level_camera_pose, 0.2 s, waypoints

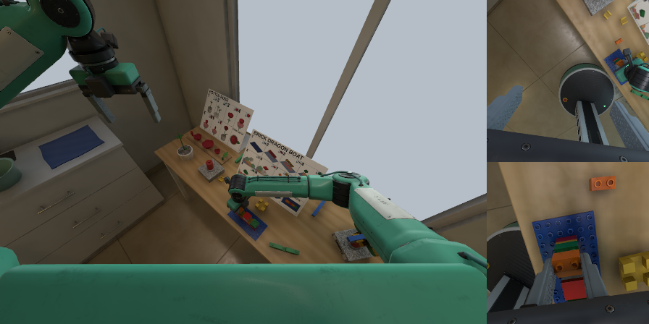R -17 752 331, 1 100 0, 67 -1 74, 31. L -286 250 357, 0 100 0, 100 0 0, 110. Base. Camera 827, 0 77 64, 100 0 0
R496688333501600500567499574031 L429562339500600500600500500110 B500500500

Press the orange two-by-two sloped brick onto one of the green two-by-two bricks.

R496689333501600500567499574000
